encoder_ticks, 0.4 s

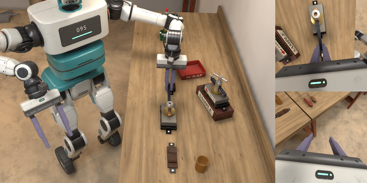R joints -30 118 34 121 -99 55 56, 519 -318 174, 59 0 -81, 0 -100 0, 75. L joints 70 48 -58 102 -100 103 8, 485 244 85, 8 -7 -99, -65 -76 1, 12. Torso joints 345. Base. Camera 1167 -468 979, -57 44 -69, 61 80 1
1704,3386,2440,3426,924,2677,2686,75,2849,2595,1393,3204,906,3224,2134,12,345,0,0,2048

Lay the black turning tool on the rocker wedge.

1703,3386,2440,3426,924,2676,2686,75,2851,2573,1385,3180,894,3218,2131,0,345,0,0,2048
